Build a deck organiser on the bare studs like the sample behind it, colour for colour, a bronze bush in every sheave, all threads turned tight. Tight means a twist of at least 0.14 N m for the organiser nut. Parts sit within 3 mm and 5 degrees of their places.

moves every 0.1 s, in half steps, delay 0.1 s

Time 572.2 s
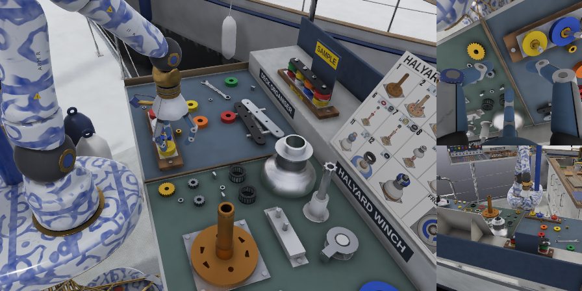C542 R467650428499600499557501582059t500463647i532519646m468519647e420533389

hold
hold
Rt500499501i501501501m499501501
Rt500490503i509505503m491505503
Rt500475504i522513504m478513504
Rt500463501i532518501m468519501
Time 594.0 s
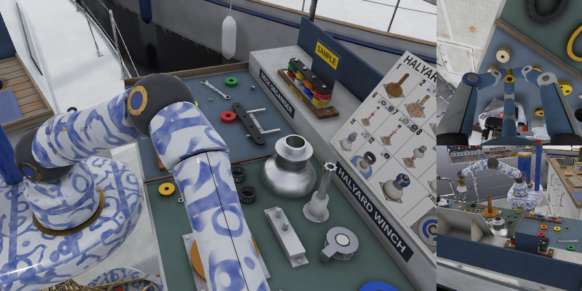C542 R506661274499599484595506531012t500487646i513508646m487507646e476567353

R454490604504480503500
R454494604504480503500
R457496605501478502500e445446561
R457500605501478502500e441452557
R457502605503478501500e437456550
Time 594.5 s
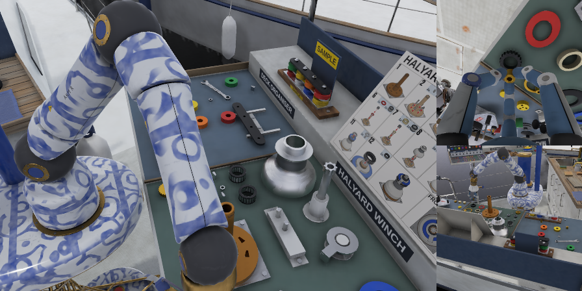C542 R494658302501599485587506549012t500487646i513508646m487507646e463549371

R458504604503478501500e434460542
R462502607501478502500
R465500608501480502500
R469498608503480501500
R474494608503478501500
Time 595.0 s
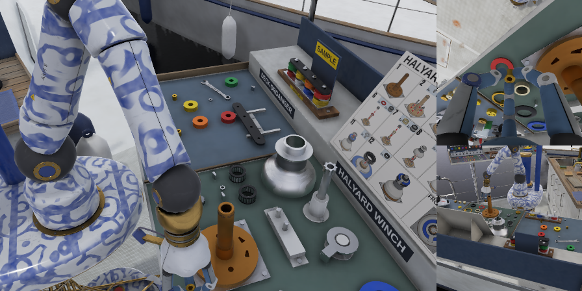C542 R484658330504599486576506565012t500487646i513508646m487507646e444538382

R477492610501478502500e421478511
R480488611501480502500
R484486611501480502500e424482443
R486486611501478502500e441490404
R487484608502478499500e466498414
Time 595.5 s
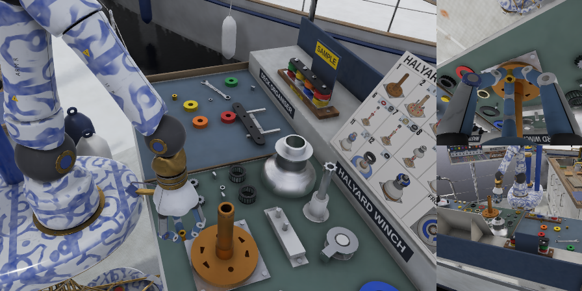C542 R478656360506599487561506579012t500487646i513508646m487507646e422532380

R486482611502478499500e483500455
R482484612500478500500e495500489
R480488611500478500500
R475488611502480499500
R473490612502480499500
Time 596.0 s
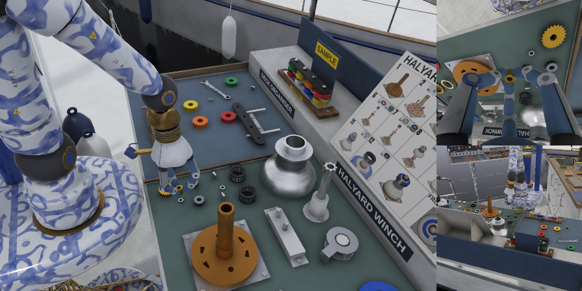C542 R474653389510599487544507589012t500487646i513508646m487507646e418532371

R473490610501478502500
R471492611501478502500
R468492610502482499500
R468494610502488499500
R469494608
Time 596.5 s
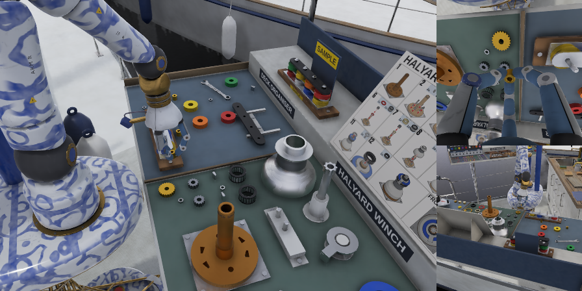C542 R466650418513599489527508596012t500487646i513508646m487507646e417532383

R468496601
R473498579504498503500
R482498555
R493498528
R498500510
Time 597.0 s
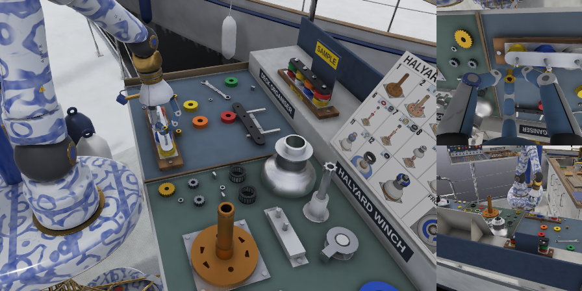C542 R459649441513599490524507597012t500487646i513508646m487507646e415534397

hold
hold
R501508497503500507500e499502512
R503518496503500512500e504504518
R504520498504500509500e506506517
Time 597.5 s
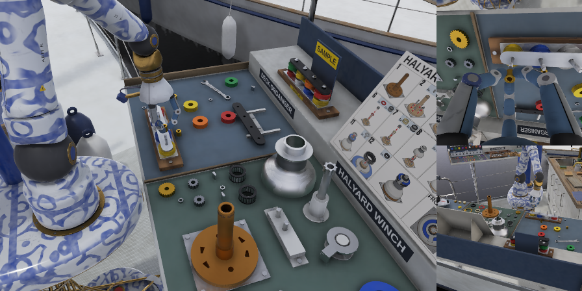C542 R459650442510599491524506597012t500487646i513508646m487507646e415535399

R502522499e504508518
R499534498500500500500
R499544498
R500540500
R500530500
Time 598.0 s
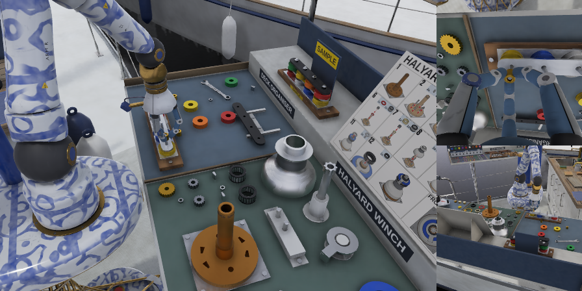C542 R459660442507599492524506597012t500487646i513507646m487507646e416538408

R500516500
hold
hold
R500500500500494500500t500508496i491495495m509495496
R500498500500488500500t500503499i497498499m503498499
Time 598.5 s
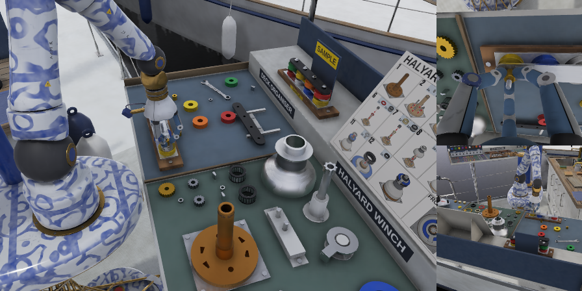C542 R459663442507599492524506597012t500487646i513507646m487507646e417539410

R500486500t500499500i501500500m499500500
R500470500t500498500i501500500m499501500
R501450497i501501499m499501499
R507436492t500498499i502501499m498501499
R527446469t500493500i505503500m495503500
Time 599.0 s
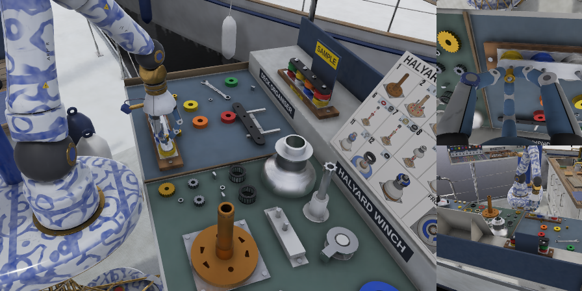C542 R459656442507599493519506598017t500485647i514508646m486508646e416536404

R549466446t500488500i510506500m490506500
R564482430t500485501i512507501m487507501
R570488423t500489500m491505501
R572494419496500497500
R572496419
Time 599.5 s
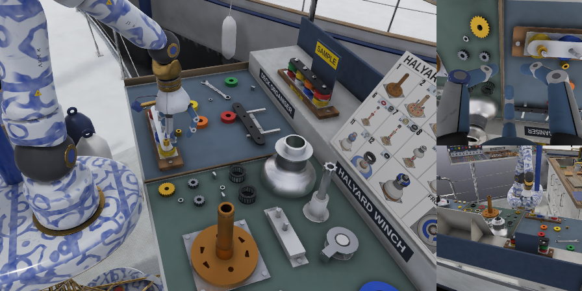C542 R472647427507600493519506598044t500470647i526515646m474515646e419533392

R573496421498502496500
R573496421498502496500
R572496419496500495500
R572496419e527510520
R572494419496502497500e533512522
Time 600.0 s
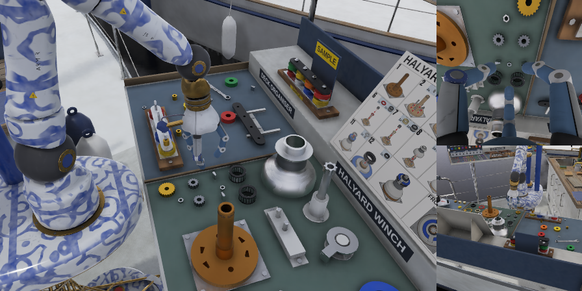C542 R491646406509599491519507598048t500468646i528516647m473516647e425534392

R572492419496502497500e540512519
R572490419497502495500e544512513
R572488417
R568490415496500497500
R563494413496500497500
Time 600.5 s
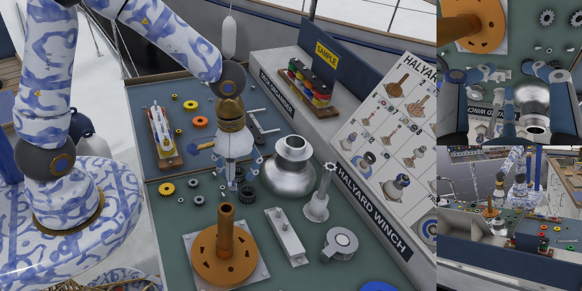C542 R512644381511599490521508598048t500468646i528516647m473516647e439538395

R555500410498502496500
R546506405497502495500
R535512401
R527518399496500497500e546520476
R516526397496502497500e544522472
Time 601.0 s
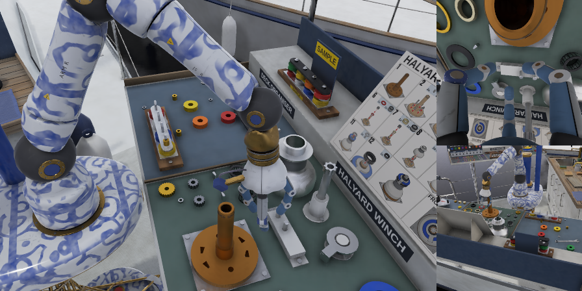C542 R524645358512599488522509597048t500468646i528516647m473516647e450542391

R507532397498502496500e540520463
R503534399497500495500
R503536399
R501538400
R499540401497502499500
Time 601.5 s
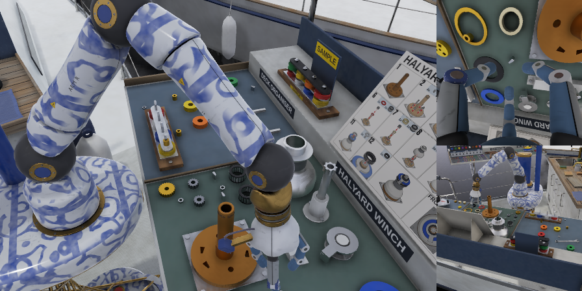C542 R527653331515598487522510597048t500468646i528516647m473516647e462548380

R499542405
R498540412
R499532432
R498520454
R499508479e508510489
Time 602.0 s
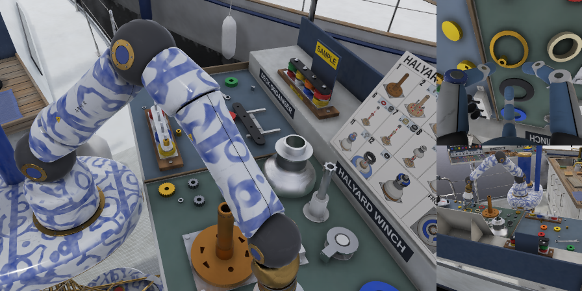C542 R526664307514598486523511597048t500468646i528516647m473516647e470557365

R499502494e504504500
Re501500502
hold
hold
hold
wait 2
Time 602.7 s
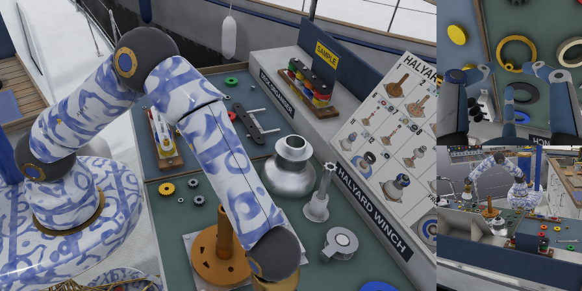C542 R526665304515598485523511597048t500468646i528516647m473516647e471558363

hold
R506520495t500505500i496497500m504497500
R511538490502500499500
R509540491m505497500
R504530498t500501500m502499500
R500516500t500505499i494497498m507497498
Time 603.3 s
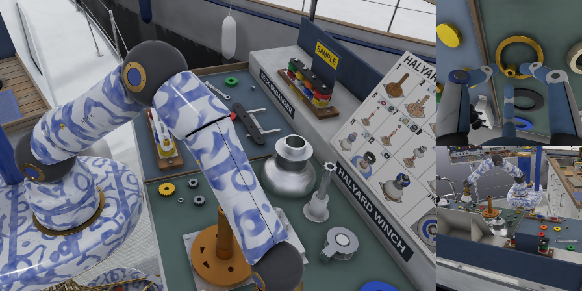C542 R528672303515598486523510597038t500473646i524513647m477513647e474562360

Rt500501500i498500500m502499500
R498500501t500505499i494497498m507496498
Rt500500501i501501501m498501501
Rt500501501i499499501m501500501
R500502500t500503501i498499501m502499501
R500504500t500505500
